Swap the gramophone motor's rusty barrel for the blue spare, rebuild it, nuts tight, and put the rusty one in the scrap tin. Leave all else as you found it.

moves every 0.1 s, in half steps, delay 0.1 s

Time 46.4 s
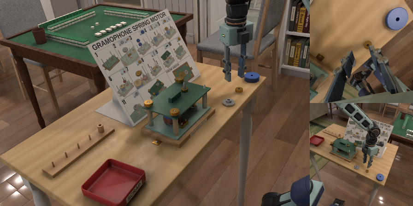C531 R556627501500600500596500529042e564507431

R418456477502608500500
R416466474500606502500
R414470474500608502500e445520454
R414474474502608500500
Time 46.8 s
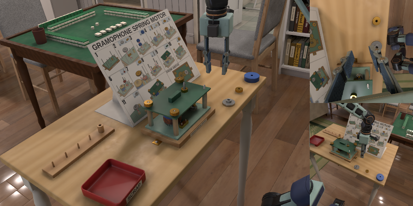C531 R539618495500600500587500450042e556507420

R412478474502608500500
R410484474500608502500
R412488476500608502500
R422494477502608502500
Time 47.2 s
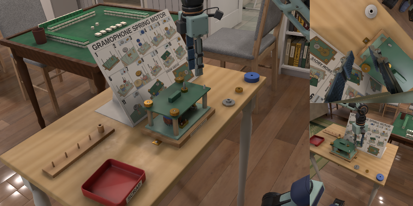C531 R520614490500600500524500403042e544514411

R439500480502604502500
R461506489502584502500
R484510497500558502500e477526488
R496506498500532502500
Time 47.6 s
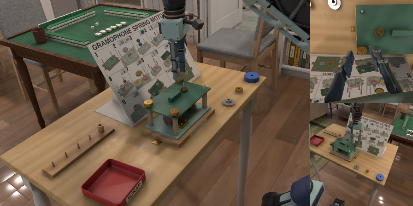C531 R508614486501600500457501410042e534522405

hold
hold
R502500502
hold
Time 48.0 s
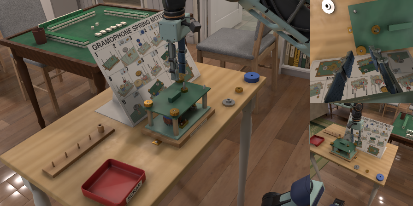C531 R508615486500600500449500414042e532524404

hold
R500504500
R500510500
R500514500
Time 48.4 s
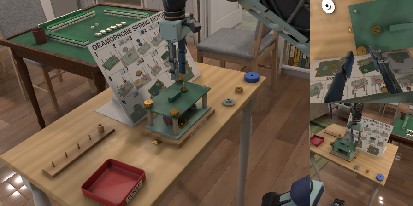C531 R508615486500600500449500414042e533524404

R500516500
R500516500
R500516500
R500510500
